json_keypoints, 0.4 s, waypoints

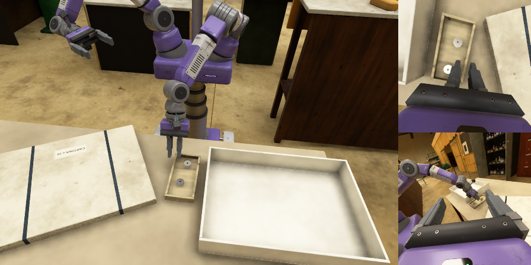R 402 -307 358, 52 85 -7, 84 -53 -15, 94. L 631 0 88, 40 2 -92, 4 -100 0, 22. Camera 1249 134 763, -74 -6 -67, -11 99 3
{"right": {"points": [339.5, -409.1, 366.5, 354.5, -277.1, 366.5, 449.9, -337.2, 349.6]}, "left": {"points": [583.1, -2.2, 198.2, 632.2, -21.1, 88.3, 630.8, 20.7, 88.4]}}

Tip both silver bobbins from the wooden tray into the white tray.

{"right": {"points": [339.6, -409.1, 366.4, 354.6, -277.1, 366.5, 450.0, -337.2, 349.6]}, "left": {"points": [582.4, -5.3, 137.0, 630.9, -26.2, 27.2, 631.0, 15.8, 27.3]}}
